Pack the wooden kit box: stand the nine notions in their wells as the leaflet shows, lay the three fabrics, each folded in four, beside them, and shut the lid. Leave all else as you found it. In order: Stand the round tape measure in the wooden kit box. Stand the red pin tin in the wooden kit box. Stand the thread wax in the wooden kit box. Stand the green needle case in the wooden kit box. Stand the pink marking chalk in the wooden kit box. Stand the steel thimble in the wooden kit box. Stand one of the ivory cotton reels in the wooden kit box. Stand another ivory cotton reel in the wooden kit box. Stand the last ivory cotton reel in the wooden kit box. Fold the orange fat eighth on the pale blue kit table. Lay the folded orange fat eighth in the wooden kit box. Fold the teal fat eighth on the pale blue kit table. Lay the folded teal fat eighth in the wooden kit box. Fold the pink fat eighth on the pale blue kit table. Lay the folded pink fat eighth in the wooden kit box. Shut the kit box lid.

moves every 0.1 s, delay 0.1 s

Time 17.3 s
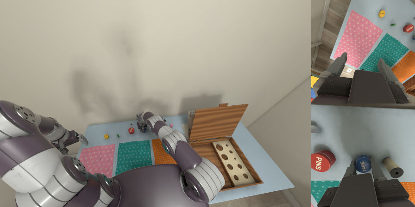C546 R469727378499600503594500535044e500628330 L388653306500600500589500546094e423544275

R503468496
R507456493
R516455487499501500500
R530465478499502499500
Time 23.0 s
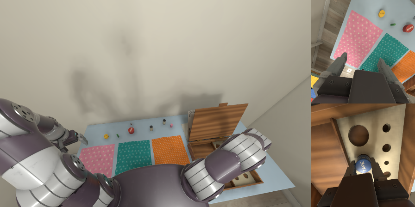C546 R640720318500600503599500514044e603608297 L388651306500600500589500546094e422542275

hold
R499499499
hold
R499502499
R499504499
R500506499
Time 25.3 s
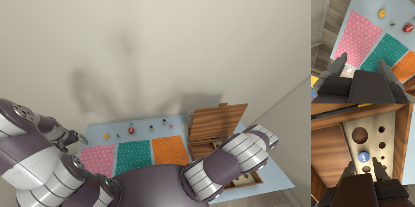C546 R636704318500600503599499514055e599592296 L388651306500600500589500546094e422542276

R452484502501495501500
R446492502501495501500e472481502 Le500499500
R446496502501495501500
R446497502501495502500
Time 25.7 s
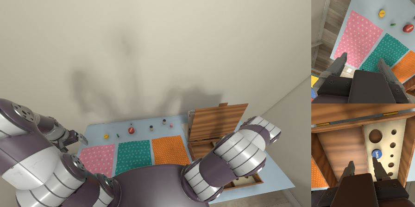C546 R616700319500600505598499520055e588583296 L388652306500600500589500546094e422542276

R446497502501495502500
R446497502501496501500
R446498502501495501500
R446498503501495502500
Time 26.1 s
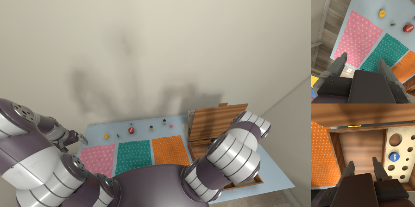C546 R597699321499600506597499526055e576577299 L388652306500600500589500546094e422542276

R448498504502495502500
R447498506502496501500
R448499507501495501500
R448499509501495502500
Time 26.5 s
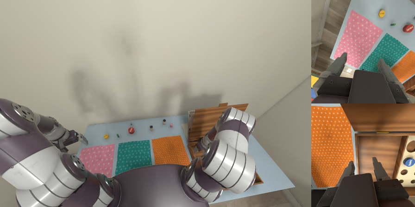C546 R575698323498600508595499532055e563575301 L388652306500600500589500546094e422542276

R449500511501495502500
R449500513502496502500
R450500514502496501503
R450500515502496502500
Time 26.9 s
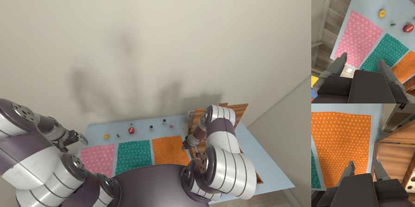C546 R551699329497599510592499538058e550575304 L388652306500600500589500546094e422542276

R449500516501496502500
R450501519502496502500
R451501520502496502505
R452501522502496502500
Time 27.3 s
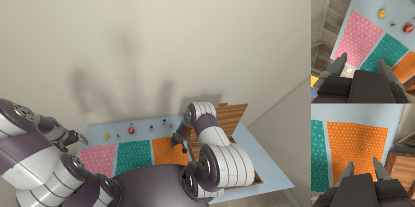C546 R530700336495599511590499543063e536576310 L388652306500600500589500546094e423542275

R451502522501496502500
R452503523501497502500
R452503525502497502504
R452502526502496502500
